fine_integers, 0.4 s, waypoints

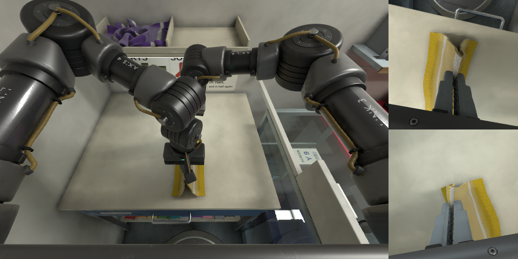R 584 30 333, 30 12 -94, -1 -99 -13, 4. L 357 27 334, 0 0 -100, 2 100 0, 4. Base. Head 0 52. Camera 126 0 832, 62 0 -78, 0 -100 0
58416,3022,33315,-29770,498,-4620,419,35679,2719,33402,-313,-31405,32,426,0,0,0,-5,9004

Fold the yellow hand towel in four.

58455,5176,37370,-29413,576,-4538,0,35740,4834,37491,-308,-31357,0,0,1,0,-2,1,8988
